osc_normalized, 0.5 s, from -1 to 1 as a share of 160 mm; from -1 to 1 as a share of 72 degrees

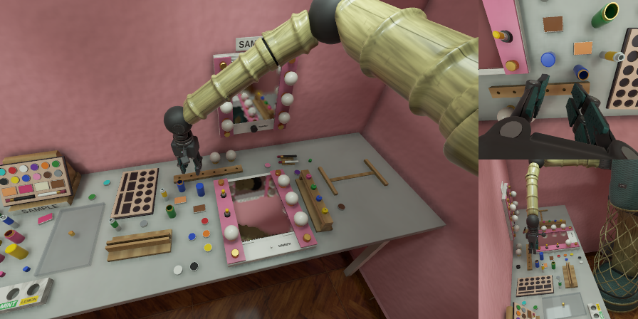R 782 -329 915, 5 -6 -100, 86 50 1, 44. Camera 284 7 1541, 43 -55 -72, -79 -61 0

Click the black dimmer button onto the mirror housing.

[0.601, -0.207, -0.071, -0.023, -0.007, 0.225, 0.22]
